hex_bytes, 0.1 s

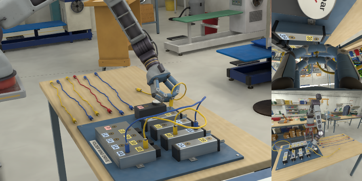R 94 566 1571, 37 72 -59, 85 0 53, 0, tips 18 -4 131, 18 5 131, -18 7 131, -18 -7 131. Base. Camera 661, -2 31 95, 100 7 0

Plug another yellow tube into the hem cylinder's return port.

7FE802805800800800FFF800800800800800800800800800800800800800800800
